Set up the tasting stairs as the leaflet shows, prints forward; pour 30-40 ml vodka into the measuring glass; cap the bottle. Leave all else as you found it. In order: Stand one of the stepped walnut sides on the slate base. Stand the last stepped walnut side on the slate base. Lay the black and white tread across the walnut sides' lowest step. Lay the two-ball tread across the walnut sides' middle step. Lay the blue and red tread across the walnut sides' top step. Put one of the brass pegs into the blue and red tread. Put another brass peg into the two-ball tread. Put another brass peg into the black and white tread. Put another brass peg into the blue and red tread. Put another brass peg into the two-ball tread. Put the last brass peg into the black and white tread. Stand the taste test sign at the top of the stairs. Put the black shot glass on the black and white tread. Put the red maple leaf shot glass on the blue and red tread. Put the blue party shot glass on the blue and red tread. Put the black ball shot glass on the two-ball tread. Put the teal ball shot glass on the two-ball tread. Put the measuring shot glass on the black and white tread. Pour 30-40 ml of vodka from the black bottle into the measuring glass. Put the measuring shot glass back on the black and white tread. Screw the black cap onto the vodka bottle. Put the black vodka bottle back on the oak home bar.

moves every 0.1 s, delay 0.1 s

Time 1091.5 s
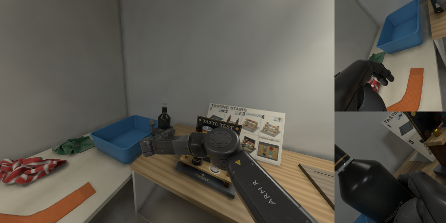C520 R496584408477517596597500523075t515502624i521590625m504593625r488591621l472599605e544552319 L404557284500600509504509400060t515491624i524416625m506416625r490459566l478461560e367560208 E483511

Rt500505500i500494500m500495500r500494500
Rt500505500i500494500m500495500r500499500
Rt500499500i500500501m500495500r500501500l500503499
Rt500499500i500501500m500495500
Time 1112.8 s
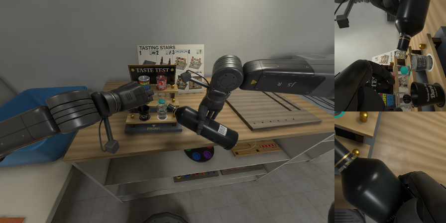C543 R532585319481588457527547584059t515511624i522584625m505585625r487588622l472599605e607524287 L474566334488562577410526466044t515483624i524423625m506423625r490460566l478460559e385563270 E491534

hold
hold
hold
hold
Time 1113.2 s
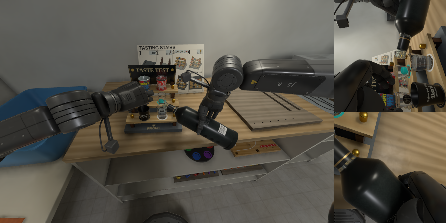C543 R532585319481588457527547584059t515511624i522584625m505585625r487588622l472599605e607524287 L474566334488562577410526466044t515483624i524423625m506423625r490460566l478460559e385563270 E491534

hold
hold
hold
hold
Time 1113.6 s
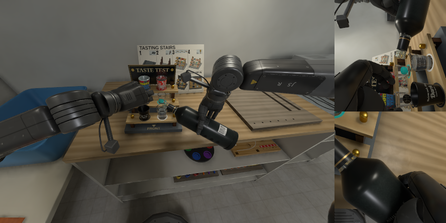C543 R532585319481588457527547584059t515511624i522584625m505585625r487588622l472599605e607524287 L474566334488562577410526466044t515483624i524423625m506423625r490460566l478460559e385563270 E491534

hold
hold
R499496499501500500500
R498496500503500505500
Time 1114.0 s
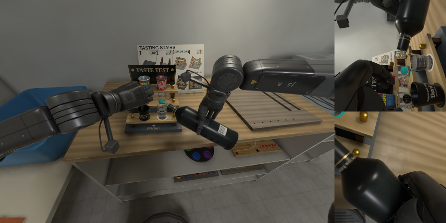C543 R532585319481588457527547584059t515511624i522584625m505585625r487588622l472599605e607524287 L474566334488562577410526466044t515483624i524423625m506423625r490460566l478460559e385563270 E491534

R496496502506500511500
R495492503508500515500
R493486503509500516500
R491481503508500515500
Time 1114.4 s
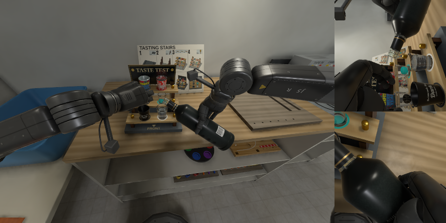C543 R530584320469587463520544587059t515511624i522584625m505585625r487588622l472599605e613528284 L474566334488562577410526466044t515483624i524423625m506423625r490460566l478460559e385563270 E491534

R490481504508500515500
R489481505508500515500
R490480505508500515500t504534493m499487496r500494499
R498468507511498513500e512506485
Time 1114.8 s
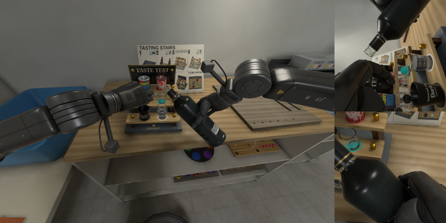C543 R525578323449582473511537592059t515511624i521584625m505585625r487588622l472599605e619533279 L474566334488562577410526466044t515483624i524423625m506423625r490460566l478460559e385564270 E491534

R507456509514497510500e513503481
R513446511516496508500e513504481
R512450510514496507500e511505485
R507467506509498504500t503537492i499477497m501487499r500495500e506501491
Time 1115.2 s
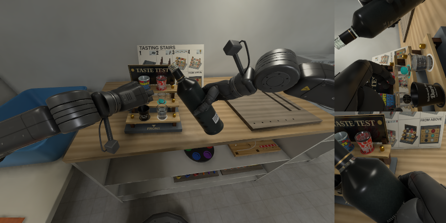C543 R526562327436575485502521598059t515511624i521584625m504585625r487588621l472599605e625536272 L474566334488562577410526466044t515483624i524423625m506423625r490460566l478460559e385564270 E491534

R502486502
hold
hold
R500496498
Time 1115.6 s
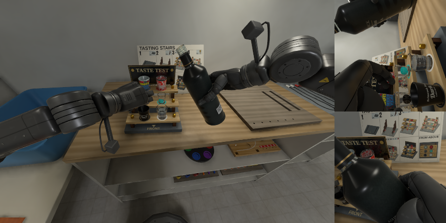C543 R528555329433573489499513599058t513511624i520584625m504585626r487589622l472599605e626537269 L474566334488562577410526466044t515483624i524423625m506423625r490460566l478460559e385564270 E491534

hold
hold
hold
hold
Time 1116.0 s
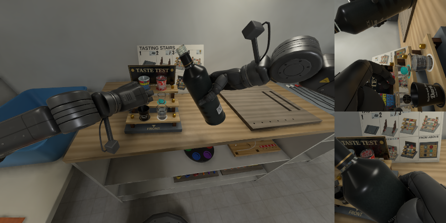C543 R528555329433573489499514599058t513511624i520584625m504585626r487589622l472599605e626537269 L474566334488562577410526466044t515483624i524423625m506423625r490460566l478460559e385564270 E491534

hold
hold
hold
B498497500
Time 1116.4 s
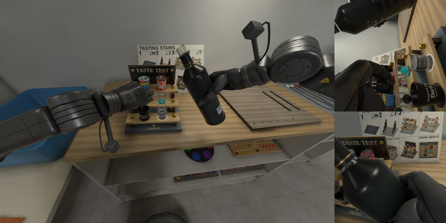C543 R528555329433573489499514599058t513511624i520584625m504585626r487589622l472599605e626537269 L474566334488562577410526466044t515483624i524423625m506423625r490460566l478460559e385564270 E491534

B494490500
B489481499
B484473499
B479465498
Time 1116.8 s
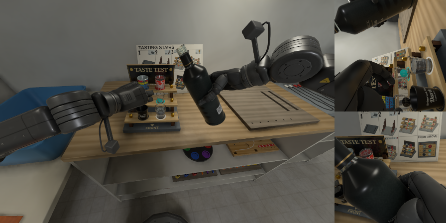C543 R528555329433574489499514599058t513511624i520584625m504585626r487589622l472599605e628537269 L475566334489563577410526466044t515483624i524423625m506423625r490460566l478460559e387564269 E491534

B475458498
B472452498
B469448499
R501497499 B467444498
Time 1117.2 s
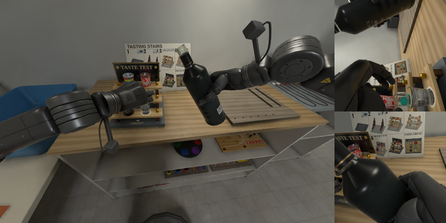C543 R528555329433573490499513599058t513511624i520584625m504585626r487589622l472599605e627537269 L474566334489562577410526466044t515483624i524423625m506423625r490460566l478460559e386564270 E491534

B465441498
B464440498
B464439498
B465440497
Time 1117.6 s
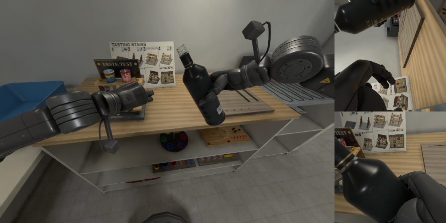C543 R528555329433573489499514599058t513511624i520584625m504585626r487589622l472599605e626537269 L474566334488562577410526466044t515483624i524423625m506423625r490460566l478460559e386564269 E491534

B466442498
B468446498
B471451498
B475458498
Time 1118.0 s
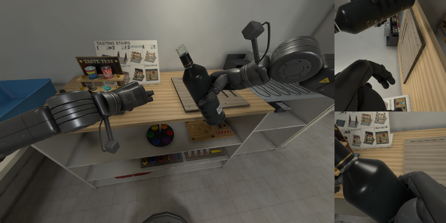C543 R528555329433573489499514599058t513511624i520584625m504585626r487589622l472599605e625537270 L474566334488562577410526466044t515483624i524423625m506423625r490460566l478460559e385564270 E491534

B478464499
B483471499
B488479499
B493487500
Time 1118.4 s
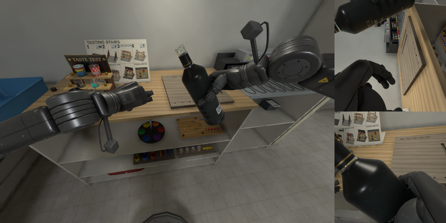C543 R527555329433573489499513599058t513511624i520584625m504585626r487589622l472599605e625536270 L473566334488562577410526466044t515483624i524423625m506423625r490460566l478460559e384564270 E491534

hold
hold
hold
hold
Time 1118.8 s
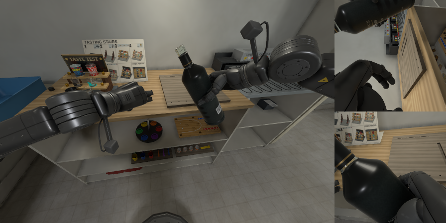C543 R527555329433573489499514599058t513511624i520584625m504585626r487589622l472599605e625536270 L473566334488562577410526466044t515483624i524423625m506423625r490460566l478460559e384564269 E491534

hold
hold
hold
hold
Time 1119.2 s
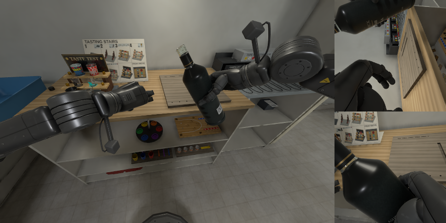C543 R528555329433573489499514599058t513511624i520584625m504585626r487589622l472599605e626537269 L474566334488562577410526466044t515483624i524423625m506423625r490460566l478460559e385564270 E491534

L489498505496489496500t500502500i500499500m500499500
L480498511492478492500t500507500i500493500m500493500
L477497514491473490500t500508500i500492500
L476497514491473490500m500494500
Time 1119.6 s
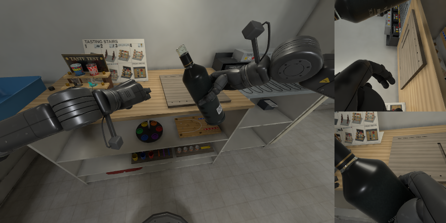C543 R528555329433573489499514599058t513511624i520584625m504585626r487589622l472599605e626537269 L470566336481567571417528451048t515485624i524422625m506422625r490460566l478460559e387564271 E491534

L475497514491473490500
L474497514492473490500
L474498514492473490500
L473498515493473489500e510493509
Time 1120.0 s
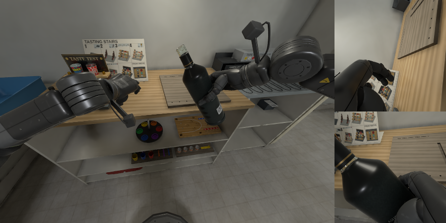C543 R528555329433573489499514599058t513511624i520584625m504585626r487589622l472599605e626537269 L461566341469578554443530424060t515491624i524416625m506416625r490460566l478460559e392563276 E491534

L474497515494473488500
L473497515495473488500
L473498514495473488500
R498498498500499499500 L472498514496473488500
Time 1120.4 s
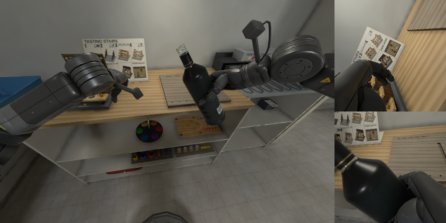C543 R528555329433573489499514599058t513511624i520584625m504585626r487589622l472599605e626537269 L449566348466589530487527405060t515491624i524416625m506416625r490460566l478460559e396560279 E491534

R486505497499495500500 L472498514498473488500
R473514496497491502500 L472498514500473487500
R466519496496490503500 L472499513502473487500
R465519496496490503500 L471499513503473487500
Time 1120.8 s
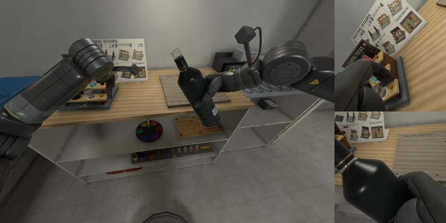C543 R522558328432572483492515599058t513511624i520584625m504585626r487589622l472599605e624536273 L437566354475596515529522407060t515491624i524416625m506416625r490460566l478460559e399560282 E491534

R465518495496489503500e483498523 L472498512504473488500e505498503
R466518495496489503500e482499524 L473498511505473489500e505497503
R466519495496489503500e481501525 L473498511507473489500
R465519495497489503500e478505527 L472499512508473490500
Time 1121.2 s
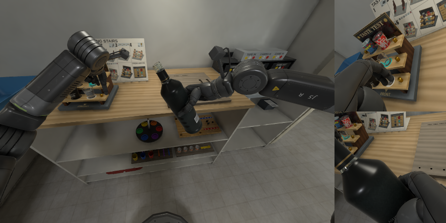C543 R508568326432566468476521595058t513511624i520584625m504585626r487589622l472599605e618536282 L427566359488598512566517427060t515491624i524416625m506416625r490460566l478460559e402560283 E491534

R465519495497489503500e476507528 L472500512509473491500
R465519496496489503500e475512527 L473500511510473492500
R466518496496489503500e474514526 L474499510512473493500
R466518495497489503500e472517525 L475499510512474494500
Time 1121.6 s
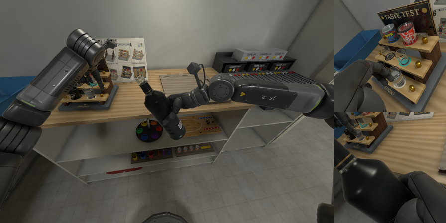C543 R494577324435560453459524588058t513511624i520584625m504585626r487589622l472599605e608540293 L416566365495598522591513461060t515491624i524416625m506416625r490460566l478460559e404560285 E491534

R465519495497489503500e471520524 L475499510512473495500
R468517496497490503500e471522521 L475498510513473495500
R480510497498494502500t507537492m500486497r500495500e481515513 L475500511513473495500
R493502498e494505504 L476501510513474496500
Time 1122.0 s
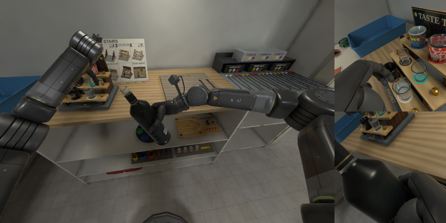C543 R480586322441554440445526579058t512511624i520584625m504585626r487589622l472599605e596549303 L405566370492593536600509500060t515491624i524416625m506416625r490460566l478460559e408560287 E491534

Re500498500 L482506507511479497500
L487510505508484498500
L493509502504491499500
L497503500
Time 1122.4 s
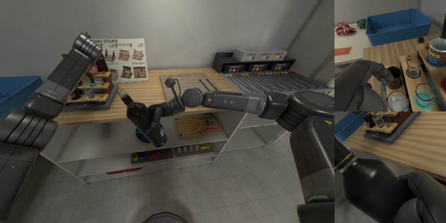C543 R478587321441553439443526578058t513511624i520584625m504585626r487589622l472599605e594550304 L396569374484587546595501532060t515491624i524416625m506416625r490460566l478460559e413559289 E491534

L500499499
hold
hold
hold
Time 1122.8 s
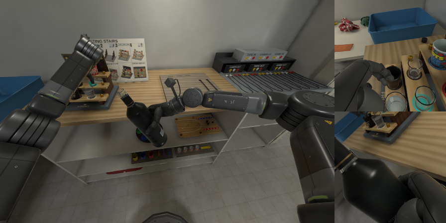C543 R478587321441553439443527578058t513511624i520584625m504585626r487589622l472599605e594550304 L396570375482587547594500535060t515491624i524416625m506416625r490460566l478460559e414559289 E491534

R501496500
L502498498
R501497500
hold
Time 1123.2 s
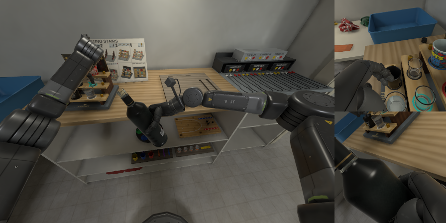C543 R478587321441553439443526578058t513511624i520584625m504585626r487589622l472599605e594550304 L396570375482587546594500535060t515491624i524416625m506416625r490460566l478460559e414559289 E491534

hold
hold
L500508499
L500517499
